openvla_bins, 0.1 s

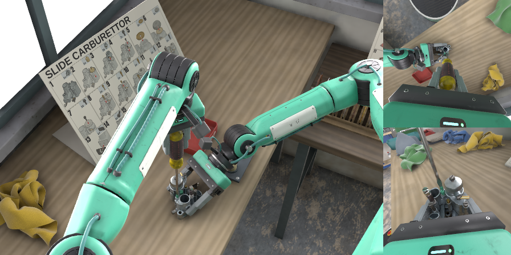R -26 179 1206, -72 70 2, -58 -61 54, 75. L -35 37 1025, -1 64 77, -92 30 -26, 31. Base. Camera 1053, -1 -65 -76

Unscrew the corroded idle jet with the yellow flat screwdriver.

128 128 128 128 128 128 152 128 129 128 128 128 128 0 128 128 128
